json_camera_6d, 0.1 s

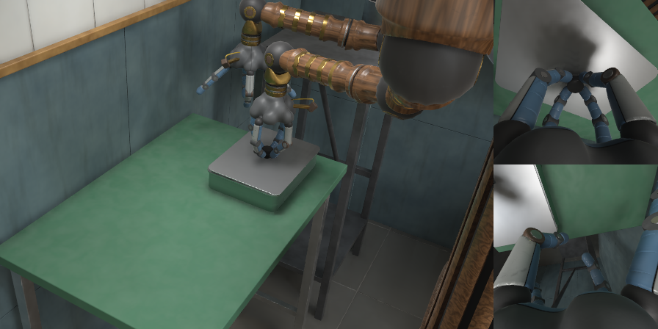R -2 -211 1751, -7 84 54, -7 -55 83, 45, tips 0 -32 179, 146 0 158, 0 32 179, -146 0 157. L 61 -43 1602, -9 84 54, 74 42 -52, 26, tips 0 22 178, 23 0 178, 0 -24 178, -23 0 178. Base. Camera 926, 7 -84 -54
{"right": {"position": [-0.002, -0.211, 1.751], "rotation": [-0.995, -0.021, -0.103, -0.075, -0.548, 0.833], "gripper": 0.045, "thumb": [0.000, -0.032, 0.179], "index": [0.146, 0.000, 0.158], "middle": [0.000, 0.032, 0.179], "ring": [-0.146, 0.000, 0.157]}, "left": {"position": [0.061, -0.043, 1.602], "rotation": [0.662, -0.351, 0.662, 0.743, 0.417, -0.523], "gripper": 0.026, "thumb": [0.000, 0.022, 0.178], "index": [0.023, 0.000, 0.178], "middle": [0.000, -0.024, 0.178], "ring": [-0.023, 0.000, 0.178]}, "base": [0.000, 0.000, 0.000]}

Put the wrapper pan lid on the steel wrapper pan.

{"right": {"position": [-0.002, -0.211, 1.751], "rotation": [-0.995, -0.020, -0.102, -0.075, -0.548, 0.833], "gripper": 0.046, "thumb": [0.000, -0.032, 0.179], "index": [0.146, 0.000, 0.158], "middle": [0.000, 0.033, 0.179], "ring": [-0.146, 0.000, 0.158]}, "left": {"position": [0.061, -0.041, 1.603], "rotation": [0.663, -0.362, 0.655, 0.744, 0.413, -0.525], "gripper": 0.011, "thumb": [0.000, -0.006, 0.161], "index": [-0.015, 0.000, 0.151], "middle": [-0.002, 0.014, 0.152], "ring": [0.015, 0.001, 0.151]}, "base": [0.000, 0.000, 0.000]}
